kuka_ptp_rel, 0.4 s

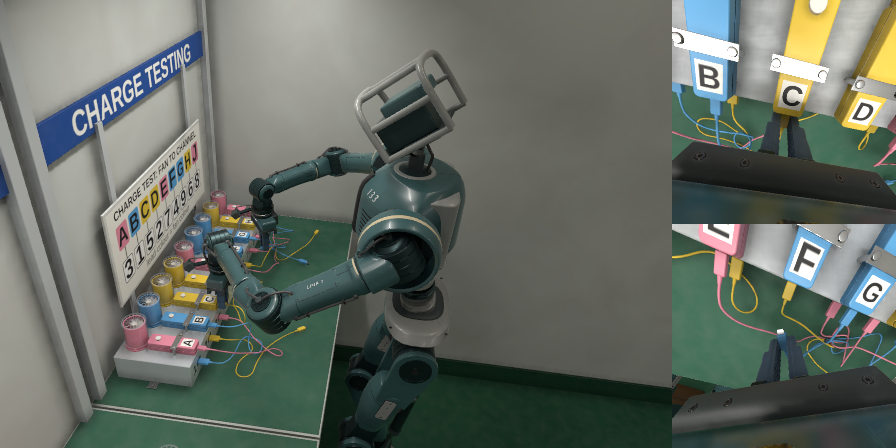R joints 61 44 -74 97 70 -90 15, 458 -219 119, -3 -3 -100, 58 -82 1, 11. L joints 59 13 -69 73 57 -92 54, 511 53 95, 1 0 -100, 2 -100 0, 11. Torso joints 479. Base. Camera 111 1105 1068, 8 -84 -53, -99 -13 6

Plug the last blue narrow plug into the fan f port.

R: PTP_REL {A1 -1.91, A2 -5.50, A3 3.23, A4 -8.87, A5 -2.88, A6 0.90, A7 24.62}
R: GRIP(0.0)
L: GRIP(0.4)
